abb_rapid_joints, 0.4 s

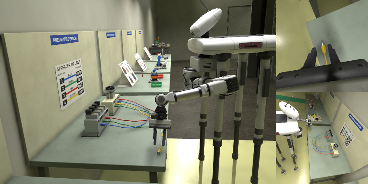R joints -112 102 97 119 -71 -75 -85, 524 434 857, 13 41 -90, 96 -29 0, 34. Torso joints 576. Base. Camera 622 1487 1420, 0 -97 -26, -100 2 -5
MoveAbsJ [-112.0,101.7,96.7,118.9,-71.2,-74.7,-84.6], vmax, fine, tool0;
g_MoveTo 33.6;
Set_torso [576.3];
Set_base [0.0,0.0,0.0];

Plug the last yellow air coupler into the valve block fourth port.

MoveAbsJ [-111.1,99.7,99.0,118.3,-68.3,-74.2,-86.0], vmax, fine, tool0;
Set_base [-0.1,0.0,0.0];
